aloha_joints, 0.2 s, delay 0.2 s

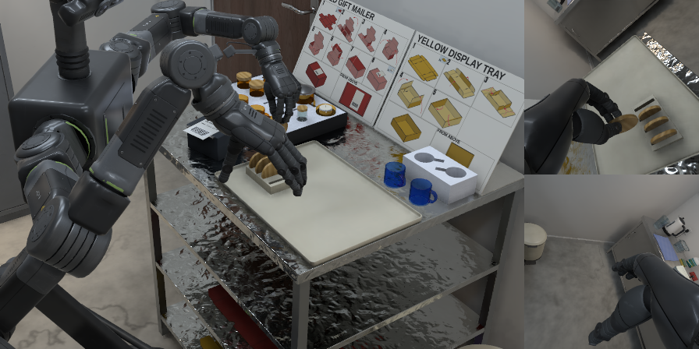R joints 110 63 -58 99 -96 106 -148, 429 -357 415, 0 0 -100, 100 0 0, 96, tips 15 -12 123, 21 106 124, 4 106 125, -13 107 122, -28 104 102. L joints 77 85 -68 118 104 -62 -19, 387 312 168, 0 0 -100, -64 77 0, 3, tips 15 -38 125, 24 -56 126, 7 -56 126, -10 -40 58, -21 -41 53. Torso joints 308. Base. Camera 550 -1325 1036, -10 84 -53, 99 12 0
[1.350, 1.477, -1.184, 2.053, 1.811, -1.086, -0.335, 0.03, 0.015, -0.038, 0.125, 0.024, -0.056, 0.126, 0.007, -0.056, 0.126, -0.010, -0.040, 0.058, -0.021, -0.041, 0.053, 1.924, 1.108, -1.012, 1.722, -1.679, 1.857, -2.584, 1.00, 0.015, -0.012, 0.123, 0.021, 0.106, 0.124, 0.004, 0.106, 0.125, -0.013, 0.107, 0.122, -0.028, 0.104, 0.102, 0.308, 0.000, 0.000, 0.000]

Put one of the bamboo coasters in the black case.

[1.301, 1.636, -1.169, 1.849, 2.019, -1.157, -0.705, 0.00, 0.016, -0.047, 0.122, 0.023, -0.052, 0.124, 0.006, -0.052, 0.124, -0.010, -0.043, 0.057, -0.021, -0.040, 0.053, 1.924, 1.108, -1.012, 1.722, -1.679, 1.858, -2.584, 1.00, 0.015, -0.012, 0.123, 0.021, 0.106, 0.124, 0.004, 0.106, 0.125, -0.013, 0.107, 0.122, -0.028, 0.104, 0.102, 0.308, 0.000, 0.000, -0.001]
